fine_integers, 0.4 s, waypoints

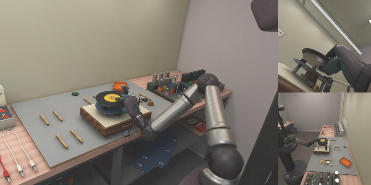R 625 57 158, 99 -1 -12, 12 14 98, 9, tips 17 22 125, 17 48 124, 6 45 63, -10 44 57, -22 42 51. Base. Camera -126 645 637, 65 -64 -41, -66 -74 11
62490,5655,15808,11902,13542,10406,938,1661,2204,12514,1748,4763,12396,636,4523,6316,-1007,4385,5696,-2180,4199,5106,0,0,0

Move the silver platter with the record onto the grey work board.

62499,5629,17199,11882,13502,10451,0,1766,6039,11115,2218,2538,11107,641,4419,6324,-1023,4314,5653,-2123,4126,5131,22,-11,-2
